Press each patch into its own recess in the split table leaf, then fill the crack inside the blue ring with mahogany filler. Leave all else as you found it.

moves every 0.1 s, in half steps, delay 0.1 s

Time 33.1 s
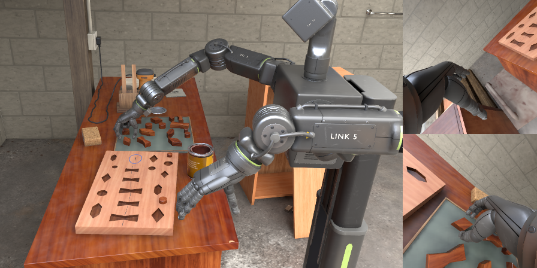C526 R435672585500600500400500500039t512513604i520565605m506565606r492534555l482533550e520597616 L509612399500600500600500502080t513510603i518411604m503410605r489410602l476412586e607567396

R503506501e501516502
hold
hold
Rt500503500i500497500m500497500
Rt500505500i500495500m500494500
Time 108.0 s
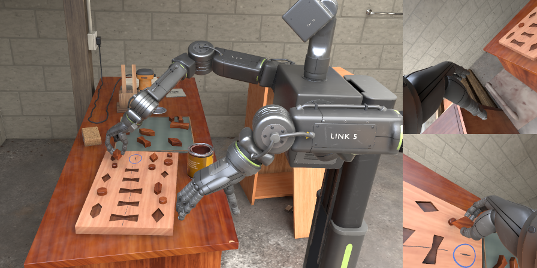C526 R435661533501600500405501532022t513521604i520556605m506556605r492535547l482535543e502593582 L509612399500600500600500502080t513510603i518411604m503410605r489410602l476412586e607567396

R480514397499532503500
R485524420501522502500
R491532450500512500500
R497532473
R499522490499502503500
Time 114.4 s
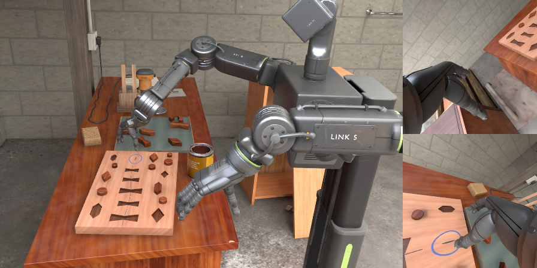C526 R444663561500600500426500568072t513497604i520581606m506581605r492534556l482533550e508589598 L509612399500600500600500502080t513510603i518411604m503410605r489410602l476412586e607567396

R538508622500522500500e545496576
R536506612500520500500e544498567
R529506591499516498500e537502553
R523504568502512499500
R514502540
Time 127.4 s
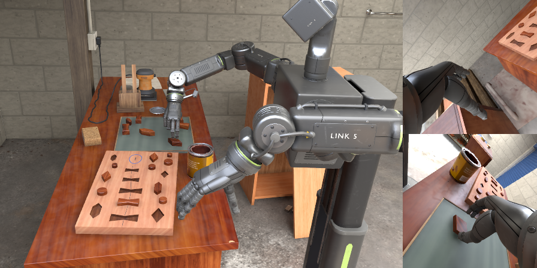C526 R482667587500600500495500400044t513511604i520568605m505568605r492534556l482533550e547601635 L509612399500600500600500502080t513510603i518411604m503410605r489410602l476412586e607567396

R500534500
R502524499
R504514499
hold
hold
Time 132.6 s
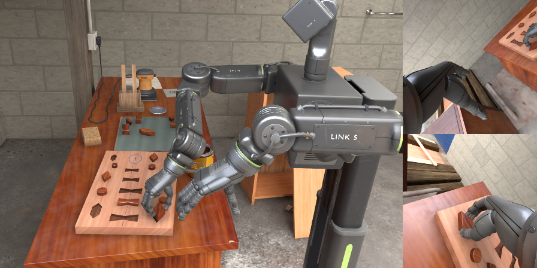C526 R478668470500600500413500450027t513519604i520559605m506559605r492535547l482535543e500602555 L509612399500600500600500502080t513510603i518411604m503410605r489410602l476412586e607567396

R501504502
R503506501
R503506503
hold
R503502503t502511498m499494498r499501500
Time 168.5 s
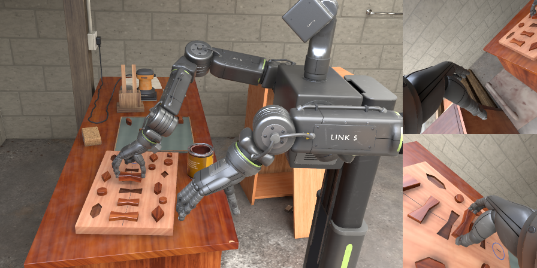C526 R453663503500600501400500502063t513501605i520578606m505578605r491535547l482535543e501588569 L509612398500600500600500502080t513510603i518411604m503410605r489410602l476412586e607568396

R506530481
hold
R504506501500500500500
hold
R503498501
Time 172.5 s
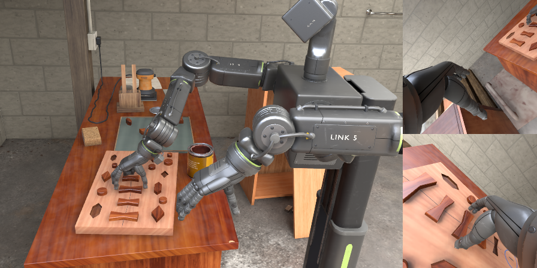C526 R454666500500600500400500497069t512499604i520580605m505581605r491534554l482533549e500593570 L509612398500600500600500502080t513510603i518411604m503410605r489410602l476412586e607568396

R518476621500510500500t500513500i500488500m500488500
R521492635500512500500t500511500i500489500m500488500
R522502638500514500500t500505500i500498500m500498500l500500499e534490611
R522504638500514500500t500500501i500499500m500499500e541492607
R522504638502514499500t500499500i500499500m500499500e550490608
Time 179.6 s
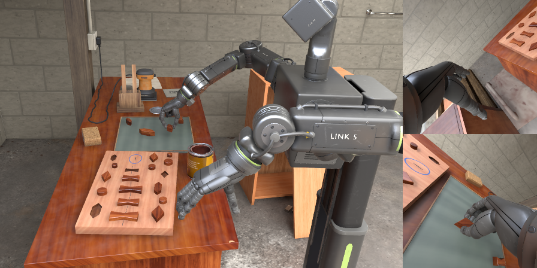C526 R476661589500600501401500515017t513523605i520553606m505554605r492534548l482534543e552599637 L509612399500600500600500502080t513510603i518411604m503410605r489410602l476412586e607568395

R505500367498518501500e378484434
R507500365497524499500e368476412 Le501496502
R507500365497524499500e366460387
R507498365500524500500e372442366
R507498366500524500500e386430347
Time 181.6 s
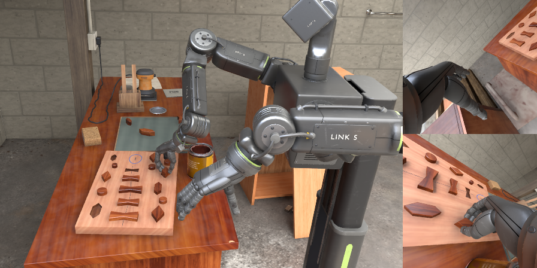C526 R478668523500600500412500547017t513523605i520553606m505554605r492534548l482534543e503579573 L509612399500600500600500502080t513510603i518411604m503410605r489410602l476412586e607567396

hold
hold
R497500510500502500500
R494500515500504500500
R494502515
R499502509
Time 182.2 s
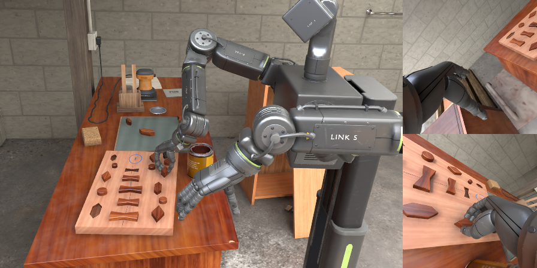C526 R477668525500600500413500549017t513523605i520553606m505554605r492534548l482534543e503579574 L509612399500600500600500502080t513510603i518411604m503410605r489410602l476412586e607567396

R501504504500502500500
R503506501
R503506501
R501506502
R501504504
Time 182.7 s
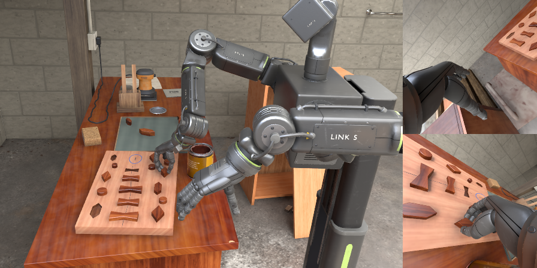C526 R477669525500600500413500549017t513523605i520553606m505554605r492534548l482534543e503580574 L509612399500600500600500502080t513510603i518411604m503410605r489410602l476412586e607567396

hold
hold
hold
R503502501
R503506501
R503508501
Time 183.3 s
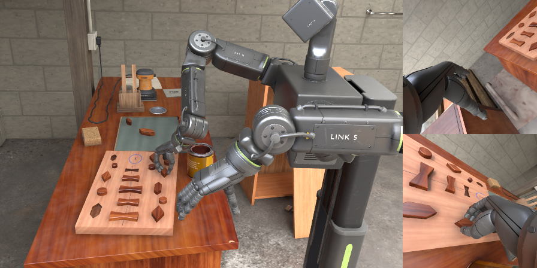C526 R477670526500600500413500549017t513523605i520553606m505554605r492534548l482534543e503580574 L509612399500600500600500502080t513510603i518411604m503410605r489410602l476412586e607567396

R501506502
hold
R501500502t500509498i499495499m500496499r500501500l500501499
R501498502t500503500i500498500m500499500l500501500
Rt500499500i500501500m500501500r500499500l500500501
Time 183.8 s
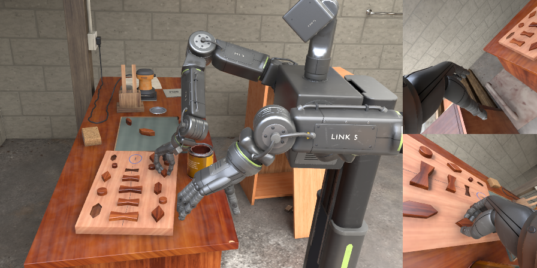C526 R477670525500600500413500549017t513523605i520553606m505554605r492535548l482535543e503581574 L509612399500600500600500502080t513510603i518411604m503410605r489410602l476412586e607567396

Rt500499500i500502500m500501500r500499500l500499501
Rt500499500i500502500m500502500l500499500
Rt500498500i500503500m500503500
Rt500496500i500504500m500504500
Rt500497500i500504500r500500501l501500501
Rt500499500m500502500r500499502l501499502
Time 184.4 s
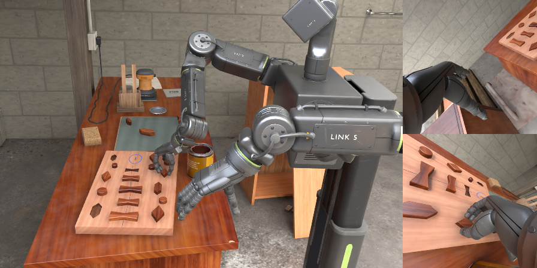C526 R477670525500600500413500549025t513520605i520557606m505557605r492534548l481534543e503581574 L509612399500600500600500502080t513510603i518411604m503410605r489410602l476412586e607567396

Rr500500504l501499504
hold
Rr500500503
R503494503l500500501
R503470503t500501499r500500502l500500501
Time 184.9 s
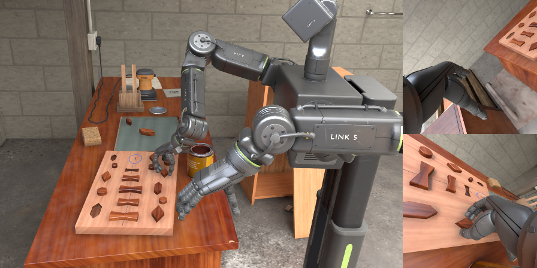C526 R477670525500600500413500549028t513518605i520559606m505559605r492534552l482533547e503581574 L509612399500600500600500502080t513510603i518411604m503410605r489410602l476412586e607567396

R503446503l500500501e515452501
R503450501r500500502l500500502e516450497
Re509470495
hold
R501498502r500500501
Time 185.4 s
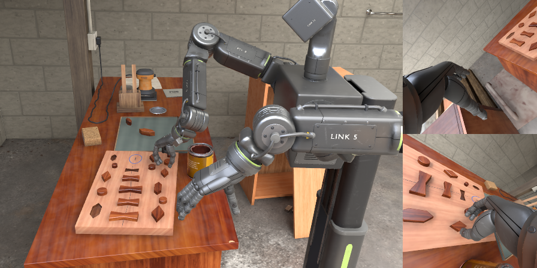C526 R477663525500600500413500549027t513519604i520559606m505559605r492533555l482533550e505574574 L509612399500600500600500502080t513510603i518411604m503410605r489410602l476412586e607567396

hold
B500500501
B500500510
B500500527
B500501545
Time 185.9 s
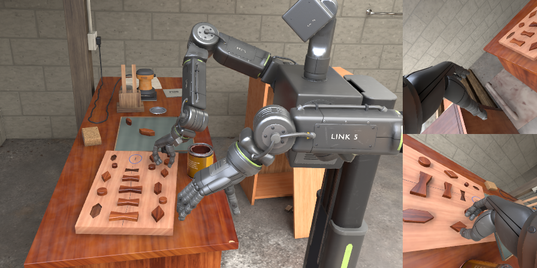C526 R476663523500600500412500548027t513519604i520559606m505559605r492533555l482533550e503574571 L511612397500600500600500504080t513510603i518411604m503410605r489410602l476412586e611567396

B501501557
B501501561
B500501558
B500501546
B500500529
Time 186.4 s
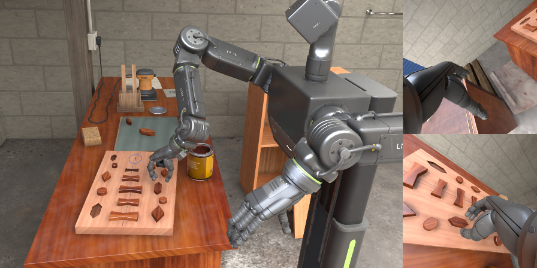C526 R476663501500600500405500531027t513519604i520559606m505559605r492533555l482533550e494574554 L533613383500600500598500522080t513510603i518411604m503410605r489410602l476412586e630567400

hold
hold
hold
hold
hold
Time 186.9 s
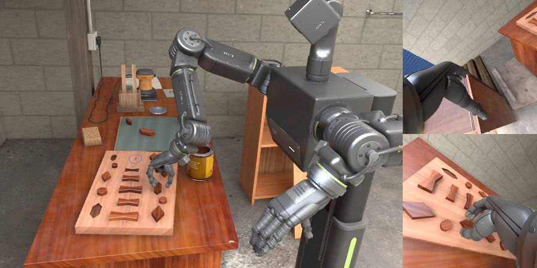C526 R477663495500600500403500526027t513519604i520559606m505559605r492533555l482533550e492574549 L540612380500600500596500527080t513510603i518411604m503410605r489410602l476412586e636567402

hold
hold
hold
R496500526500490500500t500498500i500501499m500502500
R490500553500480500500t500494500i500506499m500506500
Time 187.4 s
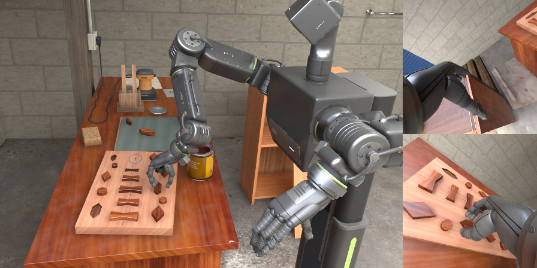C526 R477663495500600500403500526027t513519604i520559606m505559605r492533555l482533550e492574549 L540612380500600500596500527080t513510603i518411604m503410605r489410602l476412586e636567402

R483500586500468500500
R478500606500462500500i500504500
R475502618500456500500e517524669
R475502620500454500500e533552694
R477504620500454500500e554574700
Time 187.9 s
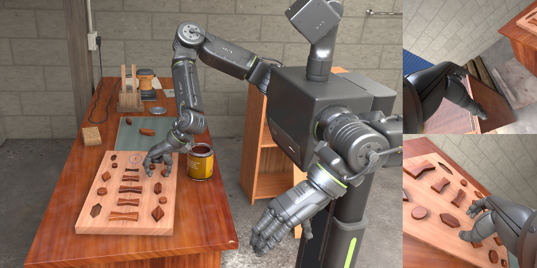C526 R472663514500600500400500500039t513514604i520565605m506565605r492533555l482533550e495576580 L540612380500600500596500527080t513510603i518411604m503410605r489410602l476412586e636567402

R475502620500454500500e579580690
R475502620498454502500e602582675
R475502622500454502500e616582653
R475502622500454502500e622578627
R473502622500456500500e616570599
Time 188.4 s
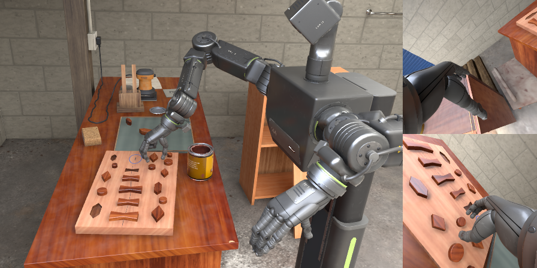C526 R467664540500600500406500466039t513514604i520565605m506565605r492533555l482533550e516593617 L540612380500600500596500527080t513510603i518411604m503410605r489410602l476412586e636567402

R473502620500454500500e604554572
R473502622500454502500e588538551
R473500620500454502500
R475502620500454502500
R475502620502454502500
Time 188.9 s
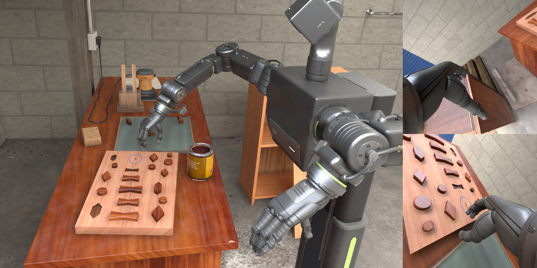C526 R462665564501600499421500439039t513514604i520565605m505565605r492533555l482533550e532601627 L540612381500600500596500527080t513510603i518411604m503410605r489410602l476412586e635567402

R475502618502452502500
R475502618502452500500
R475500616500452500500
R476502610500456500500
R478500600500460502500
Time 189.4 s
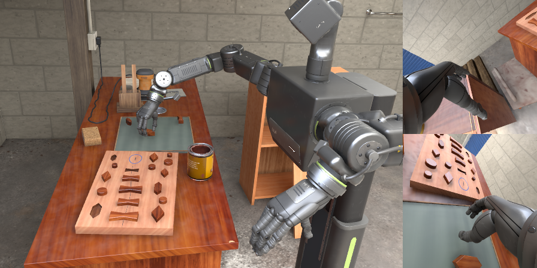C526 R456665590501600500446500416039t513514604i520565605m505565605r492533555l482533550e535602629 L540612381500600500596500527080t513510603i518411604m503410605r489410602l476412586e635567402

R482500580500466502500
R487498559500474502500
R495498535502484500500
hold
hold
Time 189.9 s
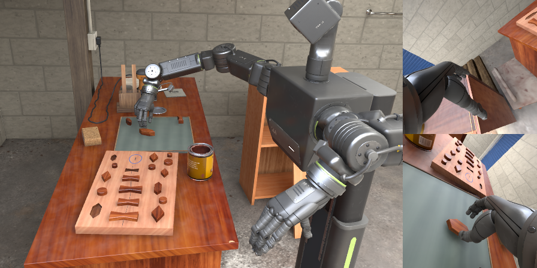C526 R452666606500600499467499405039t513514604i520565605m505565605r492533555l482533550e527601625 L540612381500600500596500527080t513510603i518411604m503410605r489410602l476412586e635567402

hold
hold
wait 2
R502500498
hold
hold
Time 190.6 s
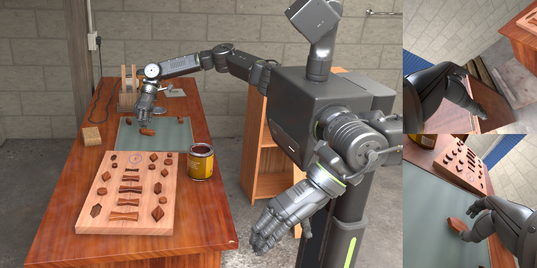C526 R452666607500600500468500405039t513514604i520565605m505565605r492533555l482533550e527601625 L540612381500600500596500527080t513510603i518411604m503410605r489410602l476412586e635567402

hold
R504516500
R504530498
R504538498
R502532500
R502522500
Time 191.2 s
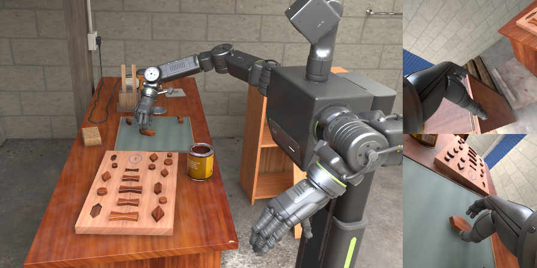C526 R452670606500600500468500405039t513514604i520565605m505565605r492533555l482533550e526602624 L540612381500600500596500527080t513510603i518411604m503410605r489410602l476412586e635567402

R502514500
hold
R504502500500500500500
hold
Rt500503500i500498500m500497500
Rt500505500i500495500m500495500
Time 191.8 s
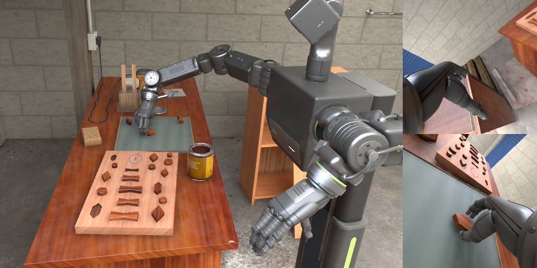C526 R452673606500600500468500405039t513514604i520565605m505565605r492533555l482533550e525603624 L540612381500600500596500527080t513510603i518411604m503410605r489410602l476412586e635567402

Rm500495500
Rt500504500i500496500m500495500
Rt500503500i500496500m500495500
Rt500503500i500496500m500495500
Rt500503500i500496500m500495500
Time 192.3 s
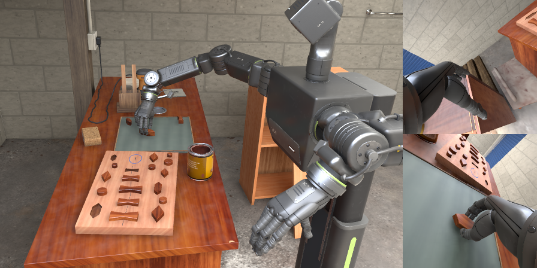C526 R452673606500600500468500405025t513519604i520558605m505557605r492533555l482533550e525603624 L540612381500600500596500527080t513510603i518411604m503410605r489410602l476412586e635567402

Rt500499500i500496500m500499500
Ri500495500
Rt500505499i499499500m500497499
Rt501513498i499498499m500494498r500500498l500500498
Rt501517496i499496498m499492497l501500498
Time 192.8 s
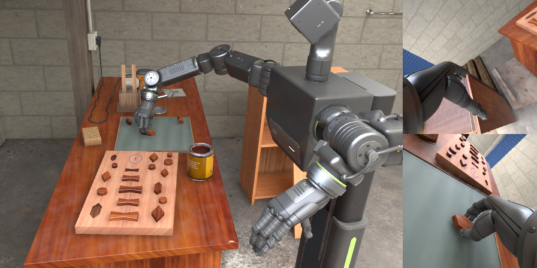C526 R452673606500600500468500405023t513519604i520555606m506555605r492533555l482533550e525603624 L540612381500600500596500527080t513510603i518411604m503410605r489410602l476412586e635567402

R502494500i499494498r500500497
R502478500t501515496i499493498m499491497l501500498
R500456496500502500500m500491497r500500498
R498436472500508500500r500500498l500500498
R494428442500514500500
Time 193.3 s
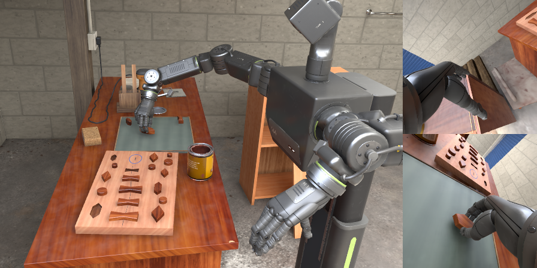C526 R452670606500600500468500405021t513521604i519556605m505555605r492533552l483533547e526602624 L540612381500600500596500527080t513510603i518411604m503410605r489410602l476412586e635567402

R491446408500524500500t500515496r500500498l500500498
R487470383500532500500
R486490367498536500500r500500498l500501498
R483496361498536502500
R485498361498536502500
